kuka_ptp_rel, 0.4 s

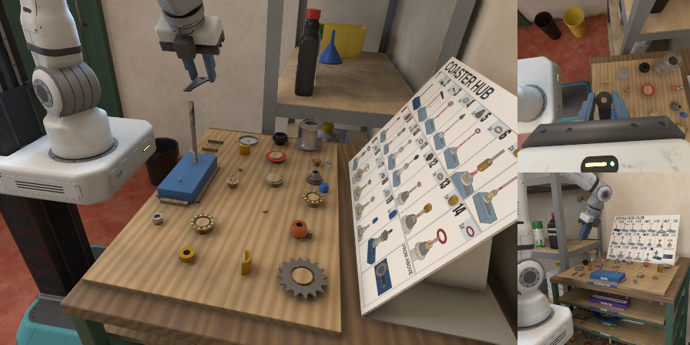R joints 22 -2 121 29 74 59, 403 -24 1065, 2 50 -87, 100 -4 0, 30. Torso joints 431. Camera 618 -668 1241, -11 84 -52, 99 16 4

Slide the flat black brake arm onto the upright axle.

PTP_REL {A1 8.85, A2 4.22, A3 -4.59, A4 -2.65, A5 3.94, A6 -6.91}
GRIP(26.1)
